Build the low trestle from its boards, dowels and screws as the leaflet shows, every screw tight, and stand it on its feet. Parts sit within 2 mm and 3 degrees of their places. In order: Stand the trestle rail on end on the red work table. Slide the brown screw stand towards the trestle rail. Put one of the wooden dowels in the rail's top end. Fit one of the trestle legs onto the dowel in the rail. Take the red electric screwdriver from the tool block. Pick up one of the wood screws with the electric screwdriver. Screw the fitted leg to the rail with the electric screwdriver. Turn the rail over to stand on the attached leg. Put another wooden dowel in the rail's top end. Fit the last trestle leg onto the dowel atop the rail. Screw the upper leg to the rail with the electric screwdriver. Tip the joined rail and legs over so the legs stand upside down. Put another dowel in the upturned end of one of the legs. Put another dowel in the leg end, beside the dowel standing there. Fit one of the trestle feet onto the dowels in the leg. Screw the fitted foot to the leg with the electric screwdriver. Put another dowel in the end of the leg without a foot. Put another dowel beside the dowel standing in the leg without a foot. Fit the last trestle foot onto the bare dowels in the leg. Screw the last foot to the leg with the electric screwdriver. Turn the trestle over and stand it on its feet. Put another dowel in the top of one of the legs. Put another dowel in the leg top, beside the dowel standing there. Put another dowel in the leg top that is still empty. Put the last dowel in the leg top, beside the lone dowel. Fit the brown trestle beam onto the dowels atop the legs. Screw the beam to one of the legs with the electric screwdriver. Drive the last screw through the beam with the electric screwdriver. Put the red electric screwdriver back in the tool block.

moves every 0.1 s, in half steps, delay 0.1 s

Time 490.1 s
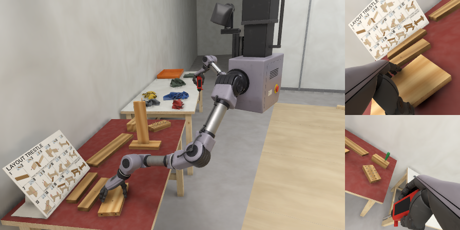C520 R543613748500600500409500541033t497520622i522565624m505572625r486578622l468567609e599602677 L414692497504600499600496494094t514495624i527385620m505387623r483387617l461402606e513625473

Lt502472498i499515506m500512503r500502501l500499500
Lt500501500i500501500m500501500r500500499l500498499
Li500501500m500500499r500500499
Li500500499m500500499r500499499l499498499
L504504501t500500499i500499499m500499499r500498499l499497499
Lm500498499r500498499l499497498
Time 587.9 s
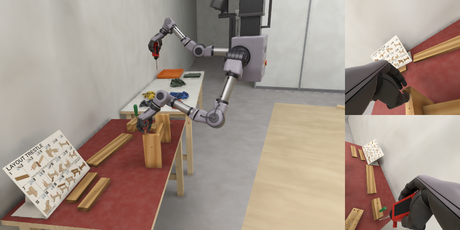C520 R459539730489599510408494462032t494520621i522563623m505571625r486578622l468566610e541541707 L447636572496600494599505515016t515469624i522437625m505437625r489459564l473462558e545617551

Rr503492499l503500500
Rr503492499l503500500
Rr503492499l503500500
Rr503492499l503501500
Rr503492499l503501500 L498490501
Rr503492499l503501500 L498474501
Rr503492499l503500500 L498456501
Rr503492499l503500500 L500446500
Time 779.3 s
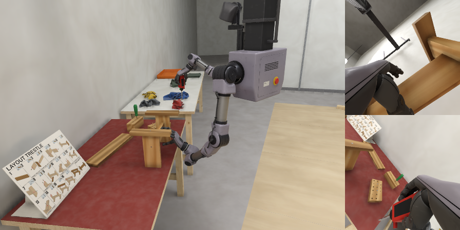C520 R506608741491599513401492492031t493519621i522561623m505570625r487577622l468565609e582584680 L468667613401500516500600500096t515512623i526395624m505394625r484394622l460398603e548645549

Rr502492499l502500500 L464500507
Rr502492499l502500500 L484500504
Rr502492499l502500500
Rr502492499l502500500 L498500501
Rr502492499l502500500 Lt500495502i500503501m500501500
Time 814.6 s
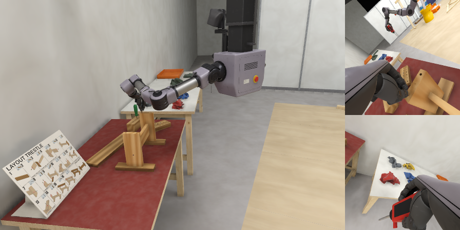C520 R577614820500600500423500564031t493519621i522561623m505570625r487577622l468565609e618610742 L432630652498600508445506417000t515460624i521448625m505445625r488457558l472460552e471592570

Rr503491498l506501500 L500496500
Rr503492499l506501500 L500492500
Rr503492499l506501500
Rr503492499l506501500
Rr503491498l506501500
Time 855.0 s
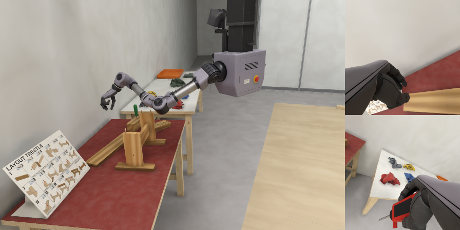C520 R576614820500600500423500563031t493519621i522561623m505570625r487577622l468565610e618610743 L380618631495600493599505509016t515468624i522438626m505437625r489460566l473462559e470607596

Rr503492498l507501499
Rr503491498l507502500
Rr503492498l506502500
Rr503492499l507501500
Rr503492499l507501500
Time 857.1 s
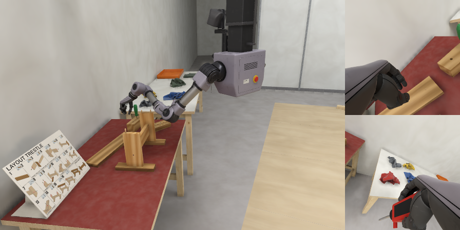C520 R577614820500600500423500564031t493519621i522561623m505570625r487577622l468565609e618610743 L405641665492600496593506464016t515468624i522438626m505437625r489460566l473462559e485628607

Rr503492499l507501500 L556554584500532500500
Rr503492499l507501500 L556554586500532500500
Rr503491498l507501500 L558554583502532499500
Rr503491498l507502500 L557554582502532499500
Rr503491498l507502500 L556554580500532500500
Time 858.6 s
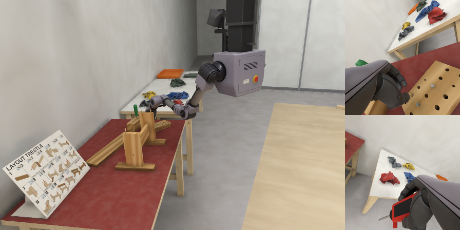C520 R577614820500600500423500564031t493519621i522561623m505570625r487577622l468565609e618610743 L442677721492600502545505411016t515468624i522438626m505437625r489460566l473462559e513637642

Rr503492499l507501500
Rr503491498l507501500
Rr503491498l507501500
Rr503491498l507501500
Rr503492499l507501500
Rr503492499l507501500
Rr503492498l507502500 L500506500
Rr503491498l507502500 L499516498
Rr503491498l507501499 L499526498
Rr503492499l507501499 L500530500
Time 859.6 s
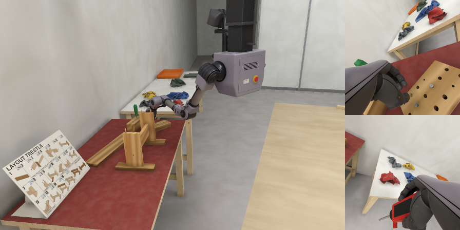C520 R577614820500600500423500564031t493519621i522561623m505570625r487577622l468565610e618610743 L442678721492600502545505411016t515468624i522438626m505437625r489460566l473462559e513638642

Rr503492499l507501500 L501526502
Rr503492499l507502500 L501520502
Rr503491498l507502500 L500510500
Rr503491498l507501500 L500504500
Rr503491498l507501500
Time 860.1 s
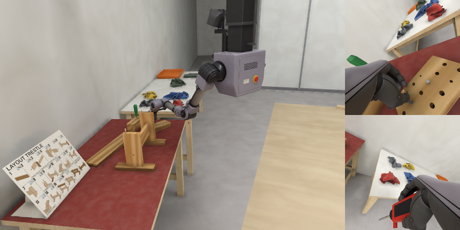C520 R577614820500600500423500564031t493519621i522561623m505570625r487577622l468565609e618610743 L442684721492600502545505411016t515468624i522438626m505437625r489460566l473462559e513638642

Rr503492498l507501500 Lt500499500i500503500m500502500
Rr503492498l507501500 Lt500496500i499506500m500505500
Rr503492499l507501500 Li499506500m500505500
Rr503492499l507501500 Lt500496500i499507499m500505500
Rr503492499l507502500 Lt500496500i499507499m500505500
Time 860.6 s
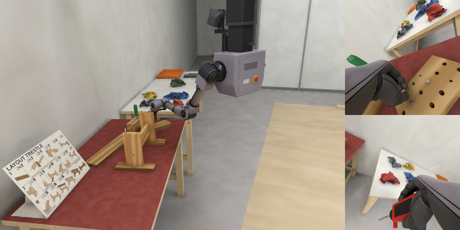C520 R577614820500600500423500564031t493519621i522561623m505570625r487577622l468565610e618610743 L442684721492600502545505411007t515465624i521444626m505442625r489460566l473462559e513638642

Rr503492498l507502500 Lm500505500
Rr503491498l507501500 Lt500496500m500505500
Rr503492498l507501499 Lt500498499i500500499m500501499
Rr503492499l507501499 Lt501493498i500502499m500502498r500500498l500500499
Rr503492499l507502500 Lt501492497i500503499m500503497r500500497l500500497
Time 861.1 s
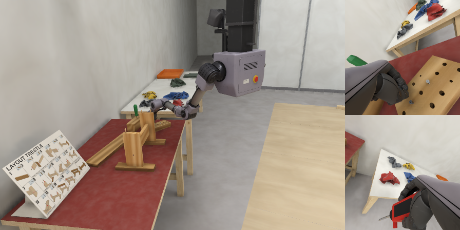C520 R577614820500600500423500564031t493519621i522561623m505570625r487577622l468565609e618610743 L442684721492600502545505411000t515462624i521449625m505446626r489460566l473462559e514638642

Rr503492499l507502500 Lm500504498
Rr503491498l507501500 Li500503499m500505498r500500497l500500498
Rr503491498l507501500 Lt500494498r500500497l500500498
Rr503492498l507501500 Ll500500498
Rr503492499l507501500 Lr500499497l500500498
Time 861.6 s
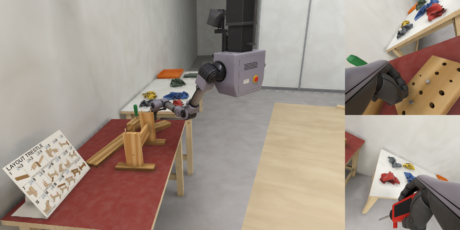C520 R577614820500600500423500564031t493519621i522561623m505570625r487577622l468565610e618610743 L442684721492600502545505411000t516460624i521450624m505446625r489460561l473462555e513638642

Rr503492499l507501500 L500496500
Rr503492499l507501500 L500478500r500499497l500499498
Rr503491498l507501500 L500456500
Rr503491498l507502500 L495432498
Rr503491498l507502500 L484420491500496500500r500499499l500499499
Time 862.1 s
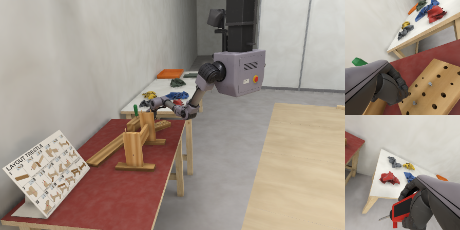C520 R577614820500600500423500564031t493519621i522561623m505570625r487577622l468565610e618610743 L443678720492600502545505411000t516460624i521450624m505446625r488458557l473462552e513638641

Rr503492499l507501500 L463428473499486498500
Rr503492499l507501500 L444440456499478498500
Rr503492498l507501499 L433450443499474498500t499494498l500499499
Rr503491498l507501499 L430454442499474498500
Rr503491498l507502500 L432456441499472498500
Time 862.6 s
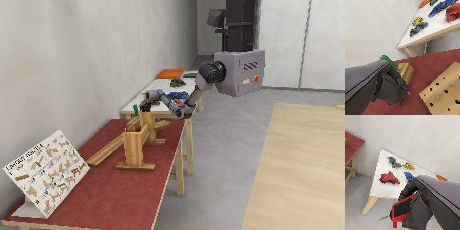C520 R577614820500600500423500564031t493519621i522561623m505570625r487577622l468565609e618610743 L430662710493600501558505419000t515460624i521451624m505446625r488457556l472460551e506636638

Rr503492499l507502500 L435456443499472498500
Rr503492499l507501500 L437456442498472501500t499497499i500499500
Rr503492499l507501500 L439456441498474501500r500500501l500500501
Rr503491498l507501500 L449460446498476501500l500501502
Rr503491498l507501500 L458466455498478501500r500501502
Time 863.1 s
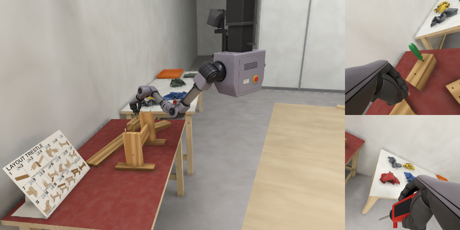C520 R577614820500600500423500564031t493519621i522561623m505570625r487577622l468565610e618610743 L414651695494600499576504435000t515461624i521450624m505446625r488457557l472460551e494631631

Rr503491498l507501500 L471476468498484501500
Rr503492498l507501500 L481486481500490500500
Rr503492499l507502500 L490494491
Rr503492499l507502500
Rr503492499l507502500
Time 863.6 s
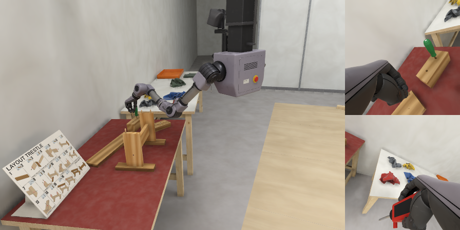C520 R577614820500600500423500564031t493519621i522561623m505570625r487577622l468565610e618610743 L408646689494600498583504444000t515461624i521450624m505446625r488458558l472461553e489628628

Rr503491498l507501500
Rr503491498l507501500
Rr503492498l507501499
R500492500r503492499l507501499 L501494502
R500480500r503492499l507501500e500482500 L501482502e501484502
R501464502r503492499l507502500e500464500 L501466502e500466500
R499448503r503491498l507502500e498450501 L498450501e500454500
R498444501r503491498l507501500e497450503 L500448500e498454501
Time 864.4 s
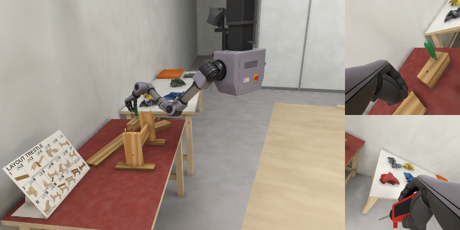C520 R577611820500600500423500564031t493519621i522561623m505570625r487577622l468565610e618607743 L408642689494600497582504444000t515461624i521450624m505446625r488458558l472461553e489625628

R500448500r503491498l507501500e499452503 L500450500e498456501
R500452500r503492498l507501500e501454502 L500454500e500456500
R501458502r503492498l507501500e500458500 L501458502e500458500
R500458500r503492499l507501500e500458500 L500460500e500458500
R500458500r503492499l507501500e500458500 L498460501e502458499
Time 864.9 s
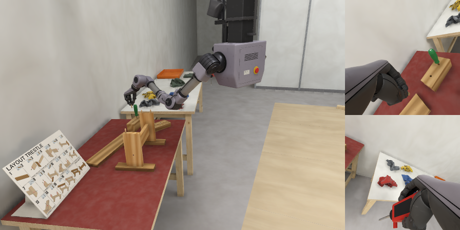C520 R577598820500600500423500564031t493519621i522561623m505570625r487577622l468565610e618595743 L408630689494600497582504444000t515461624i521450624m505446625r488458558l472461553e489613628

R500466500r503492499l507502500e503462497 L498470501e504460499
Rr503492498l507502500 L500484500e504476499
Rr503491498l507501500
Rr503492498l507501500
Rr503492499l507501499
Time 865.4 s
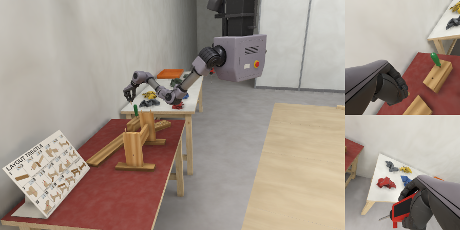C520 R577592820500600500423500564031t493519621i522561623m505570625r487577622l468565610e618588742 L408624689494600497582503444000t515461624i521450624m505446625r488458558l472461553e489606628

Rr503492499l507501499
Rr503492499l507502500
Rr503491498l507502500 B493499505
Rr503491498l507501500 B481498513
Rr503492498l507501500 B467497524
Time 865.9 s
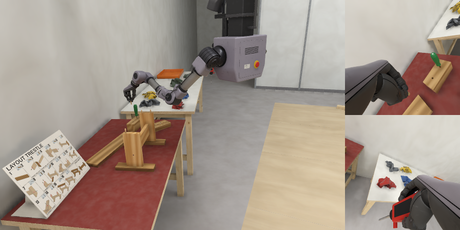C520 R577592820500600500423500563031t493519621i522561623m505570625r487577622l468565610e618588742 L408623688494600497583504444000t515461624i521450624m505446625r488458558l472461553e490606627

Rr503492499l507501500 B454496533
Rr503492499l507501500 B445495539
Rr503492499l507501500 B437494544
Rr503491498l507501500 L504502499 B436493546
Rr503491498l507502500 B438493545
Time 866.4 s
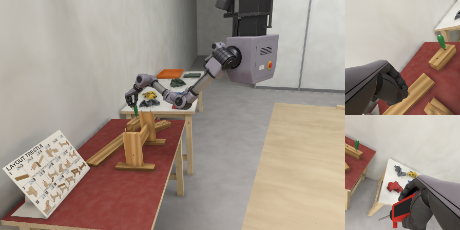C520 R571592798500600500416500554031t493519621i522561623m505570625r487577622l468565610e621588726 L419623647494600497589504454000t515461624i521450624m505446625r488458558l472461553e507606597

Rr503492498l507502500 B443494541
R501496502r503492499l507501500 B452495534
Rm501484493r503492499l507501500 B465497526
Rr503492499l507501499 B479498516
Rt519548484r503491498l507501499
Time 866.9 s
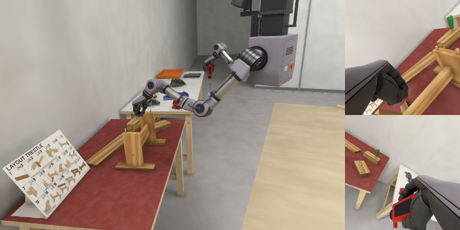C520 R567592773501600500409501542031t493519621i522561623m505570625r487577622l468565610e626588709 L438624603495600496594503467000t515461624i521450624m505446625r488458558l472461553e531606564

Rm501484494r503491498l507502500
Rm501484494r503491498l507502500
Rr503492499l507502500
Rr503492499l507501500
Rr503492498l507501500
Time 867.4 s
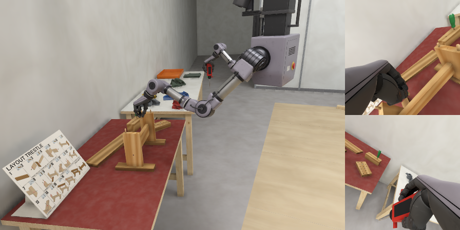C520 R567592772500600500409500541031t493519621i522561623m505570625r487577622l468565609e627588708 L439624600495600496594504467000t515461624i521450624m505446625r488458558l472461553e533606563

Rt518548483r503491498l507501500
Rr503492498l507501500
Rr503492499l507501500
Rr503492499l507501500
Rr503492499l507502500
Rr503491498l507502500 L496498489500494500500
Rr503491498l507502500 L492496471500486500500
Rm501484494r503491498l507501500 L487494445498476501500
Rm501484494r503492498l507501499 L484490425498468501500
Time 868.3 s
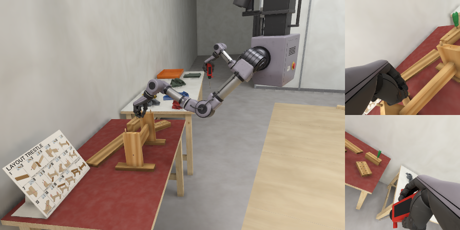C520 R567592772500600500409500541031t493519621i522561623m505570625r487577622l468565610e627588708 L438623598495600496596503472000t515461624i521450624m505446625r488458558l472461553e533605561

Rm501484494r503492498l507501499 L483492412498464501500
Rm501484494r503492499l507501500 L486494403501462502500
Rr503492499l507502500 L492500407501466502500
Rr503492499l507502500 L496504417499470503500
Rr503491498l507501500 L497506437499478503500
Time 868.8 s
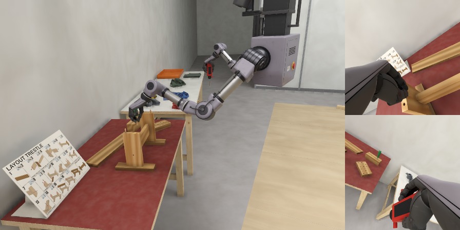C520 R567592771500600500409500541031t493519621i522561623m505570625r487577622l468565609e627588708 L435622575496600494600504502000t515461624i521450624m505446625r488458558l472461553e531604548

Rr503491498l507501500 L499506456501484502500
Rr503492498l507501500 L498502477
Rr503492499l507501500
Rr503492499l507502500
Rr503492499l507502500 L501500502
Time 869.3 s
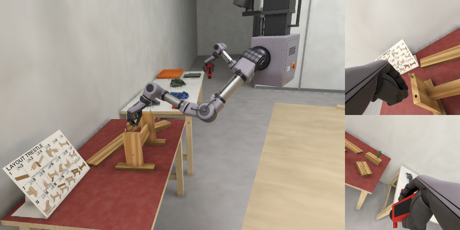C520 R567592771500600500409500541031t493519621i522561623m505570625r487577622l468565610e627588708 L434623565495600494599506514000t515461624i521450624m505446625r488458558l472461553e532603540

Rr503491498l507501500
Rm501484494r503491498l507501500
Rm501484494r503492498l507501500
Rm501484494r503492498l507501500
Rm501484494r503492499l507501500 Lt500497499i500500501m500505497
Rm501484494r503492499l507501499 L499506504
Rm501484494r503492499l507501499 L500512506500498500500
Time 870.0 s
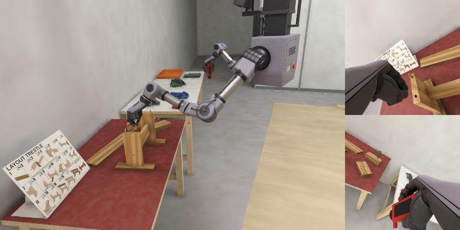C520 R567592771500600500409500541031t493519621i522561623m505570625r487577622l468565610e627588708 L434623565495600494599506514000t515461624i521450625m505446625r488458558l472461553e532603540

Rm501484494r503491498l507502500 L501518508
Rr503491498l507502500 L501518508
Rm501484494r503492498l507502500 L500518506
Rm501484494r503492499l507501500 L501518504
Rm501484494r503492499l507501500 L500514500
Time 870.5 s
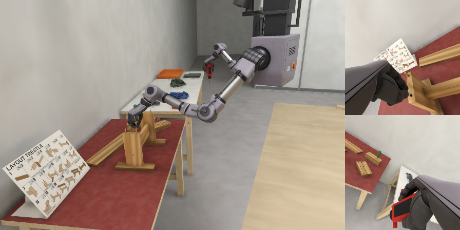C520 R567592771500600500409500541031t493519621i522561623m505570625r487577622l468565609e627588708 L434627566496600494599505515000t515461624i521450625m505447624r488458558l472461553e533605543

Rm501484494r503492499l507501500 L500510500
Rm501484494r503491498l507501500 L500508500
Rm501484494r503491498l507501500 L500508500
Rm501484494r503491498l507501500 L500508500
Rm501484494r503492498l507502500 L500510500t500495499m500503499
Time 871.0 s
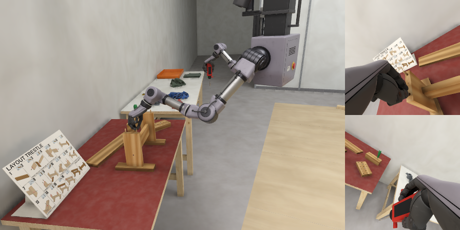C520 R567592771500600500409500541031t493519621i522561623m505570625r487577622l468565610e627588708 L434630566495600493599506515000t515461624i521450625m505447624r488458558l472461553e534605543

Rm501484494r503492498l507502500 L502512499t500494498i500501499
Rm501484494r503492499l507502500 L503512501t500493498m500504499r500499499
Rm501484494r503492499l507501499 Li500502499l500499499
Rm501484494r503492499l507501499 L500504500m500505498r500499498
Rm501484494r503492498l507501500 L500502500l500499498
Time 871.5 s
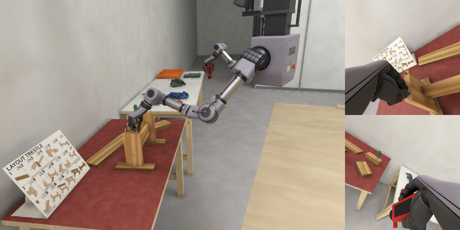C520 R567592771500600500409500541031t493519621i522561623m505570625r487577622l468565609e627588708 L434631566495600493599506515000t515461624i521450625m505446625r488457557l472460552e534606543

Rm501484494r503491498l507502500 L500500500
Rm501484494r503492498l507502500 L501498502
Rm501484494r503492499l507501500 L500496500
Rm501484494r503492499l507501500 L500496500
Rm501484494r503492499l507501500
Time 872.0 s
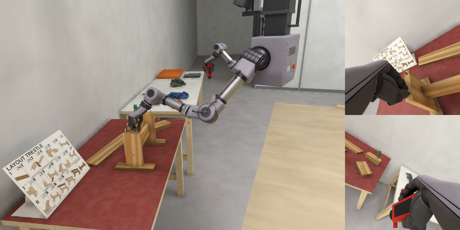C520 R567592771500600500409500541031t493519621i522561623m505570625r487577622l468565610e627588708 L435631566495600493599505515000t515461624i521450625m505446625r488457556l472460551e534606543

Rm501484494r503491498l507501500
Rm501484494r503491498l507501500
Rm501484494r503492498l507501500
Rm501484494r503492498l507502500
Rm501484494r503492499l507502500
Rm501484494r503492499l507501500
Rm501484494r503492499l507501500
Rm501484494r503492498l507501499 L500502500
Rm501484494r503492498l507501499 L501506502
Rm501484494r503492498l507502500 L501508502
Rm501484494r503492499l507502500 L501508502
Rm501484494r503492499l507502500 L500508500
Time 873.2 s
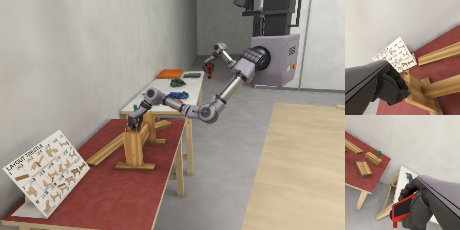C520 R567592771500600500409500541031t493519621i522561623m505570625r487577622l468565609e627588708 L435631566495600493599506515000t515461624i521450625m505446625r488457556l472460551e534606543

Rm501484494r503492499l507501500 L502510499
Rm501484494r503492498l507501500 L502510499499500498500
Rm501484494r503492498l507501500 Lt499494498m500504498
Rm501484494r503492498l507501500
Rm501484494r503492499l507501500
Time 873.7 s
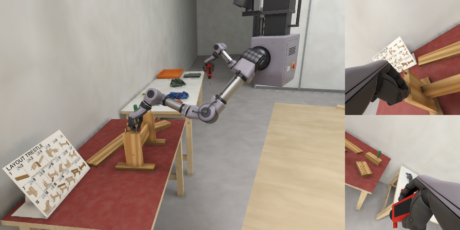C520 R567592771500600500409500541031t493519621i522561623m505570625r487577622l468565610e627588708 L434632566495600493599506515000t515461624i521450625m505447625r488457556l472460551e534606543

Rm501484494r503492499l507501500
Rm501484494r503492499l507501500
Rm501484494r503492498l507502500
Rm501484494r503492498l507502500 L502502499
Rm501484494r503492498l507501500 L503500501
Rm501484494r503492499l508501499 L501498502
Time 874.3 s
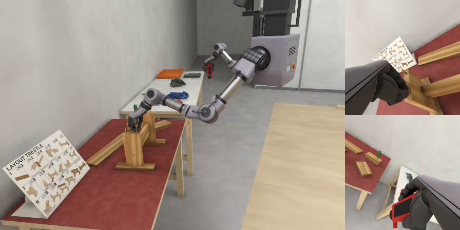C520 R567592771500600500409500541031t493519621i522561623m505570625r487577622l468565610e627588708 L434632566496600493599505515000t515461624i521450625m505446625r488457556l472460551e534606543

Rm501484494r503492499l508501499 L501496502
Rm501484494r503492499l507502500 L500496500
Rm501484494r503492498l507502500
Rm501484494r503492498l507502500 L498498501
Rm501484494r503492498l508501500
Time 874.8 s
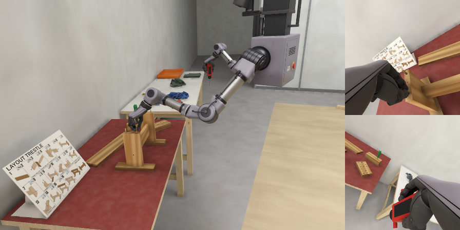C520 R567592771500600500409500541031t493519621i522561623m505570625r487577622l468565610e627588708 L435631566496600493599505515000t515461624i521450625m505446625r488457556l472460551e534606543

Rm501484494r503492499l507501500
Rm501484494r503492499l508501500
Rm501484494r503492499l507501500
Rm501484494r503492498l507501500
Rm501484494r503492498l507502500
Rm501484494r503492499l507502500 L501500502
Rm501484494r503492499l507501500 L503500503
Rm501484494r503492499l508501500
Rm501484494r503492498l508501499 L501500502
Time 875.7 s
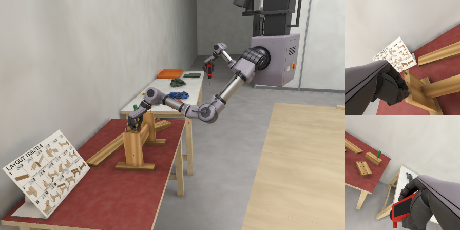C520 R567592771500600500409500541031t493519621i522561623m505570625r487577622l468565610e627588708 L435631567496600493599505515000t515461624i521450625m505446625r488457556l472460551e534606543

Rm501484494r503492498l508501499
Rm501484494r503492498l507502500 L501502502
Rm501484494r503492499l507502500 L501504502
Rm501484494r503492499l507502500 L500506500
Rm501484494r503492499l508501500 L500504500
Rm501484494r503492498l508501500 L500504500
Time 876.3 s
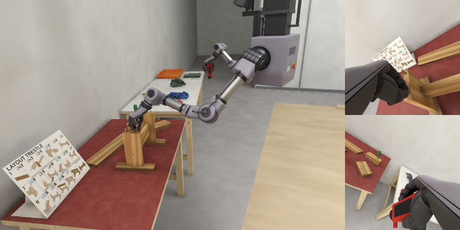C520 R567592771500600500409500541031t493519621i522561623m505570625r487577622l468565609e627588708 L435631567496600493599505515000t515461624i521450625m505446625r488457556l472460551e534606544

Rm501484494r503492498l508501500
Rm501484494r503492498l508502500
Rm501484494r503492499l507502500
Rt518548484m501484494r503492499l508502500
Rm501484494r503492499l508501500
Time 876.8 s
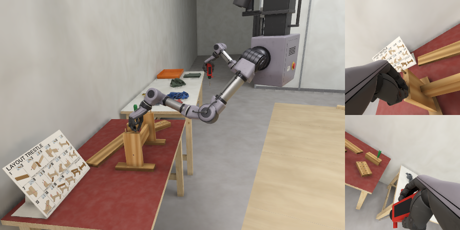C520 R567592771500600500409500541031t493519621i522561623m505570625r487577622l468565610e627588708 L435632567496600493599505515000t515461624i521450625m505446625r488457556l472460551e535606544

Rm501484494r503492499l508501500
Rm501484494r503492498l508501499
Rm501484494r503492498l508501499 Lt498494498
Rm501484494r503492498l508502500
Rm501484494r503492499l507502500 Lt498495499i500501500m500504499
Rm501484494r503492499l507502500 L500502500t499496499i500499500m500504499r500500501l500501501
Rm501484494r503492499l508501500 L500504500m500505498r500501501
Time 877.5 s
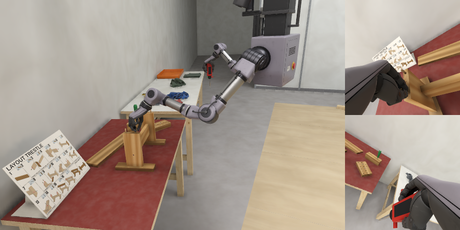C520 R567592771500600500409500541031t493519621i522561623m505570625r487577622l468565610e627588708 L435632567496600493599505515000t514461624i521450625m505445625r488457556l472460551e535606544

Rm501484494r503492498l508501500 L500506500r500501502l500501502
Rm501484494r503492498l508501500 L501508502
Rm501484494r503492498l508502500 L501508502t501495498i500501500
Rm501484494r503492499l507502500 L501508502t501494498
Rm501484494r503492499l508502500 Lt501493498m500506498r500500499l500499499
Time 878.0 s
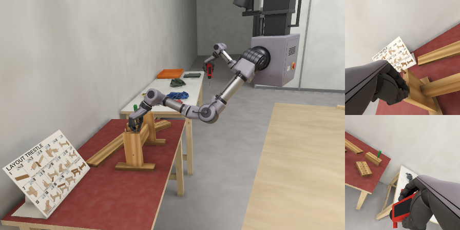C520 R567592771500600500409500541031t493519621i522561623m505570625r487577622l468565610e627588708 L435633567496600493599505515000t514461624i521450625m505445625r488458558l472461553e535606544

Rm501484494r503492499l508501500 Lm500506497r500499498
Rm501484494r503492499l508501500 L503506501t501494498m500505498
Rm501484494r503492498l508501499 Lt501493498
Rm501484494r503492498l508502499 Ll500500499
Rm501484494r503492498l508502500
Rm501484494r503492499l507502500
Rm501484494r503492499l508501500 L501502502
Rm501484494r503492499l508501500 L501500502
Rm501484494r503492498l508501500 L501498502
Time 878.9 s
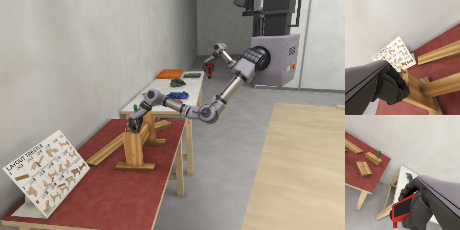C520 R567592771500600500409500541031t493519621i522561623m505570625r487577622l468565609e627588708 L435633567496600493599505515000t514461624i521450625m505445626r488457556l472460551e535606544

Rm501484494r503492498l508502500 L501496502
Rm501484494r503492498l508502500 L500496500t501495498m500506497
Rm501484494r503492499l508502500 Lt501496499i500499500m500505497l500500501
Rm501484494r503492499l508501500 L498496501r500501501
Rm501484494r503492499l508501500 Lt501495498i500501500
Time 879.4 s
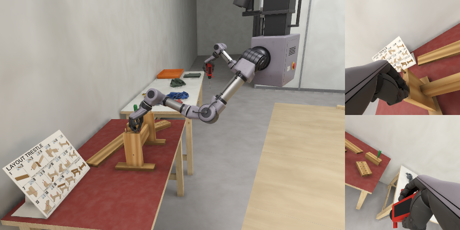C520 R567592771500600500409500541031t493519621i522561623m505570625r487577622l468565610e627588708 L435633567496600493599505515000t515461624i521449625m505446625r488457556l472460551e535606544

Rm501484494r503492499l508501500 Lt501494498
Rm501484494r503492498l508502500 Lt501493497i500502499m500506497
Rm501484494r503492498l508502499 Lr500499499
Rm501484494r503492498l508501499 Ll500500499
Rm501484494r503492499l508501500 Lt500493498
Rm501484494r503492499l508502500 L498500501
Rm501484494r503492499l508502500 L498502501m500505498
Rm501484494r503492498l508502500 Lt500497499i500501500m500502499
Rm501484494r503492498l508501500 Lt500501500i500499500m500500499
